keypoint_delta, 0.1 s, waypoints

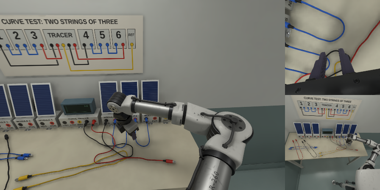R -52 481 440, 19 97 17, 63 1 -78, 29. Base. Head 0 30. Camera 568, 0 50 87, 100 0 0

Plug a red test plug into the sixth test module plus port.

R554500478523501491501499477 E501500
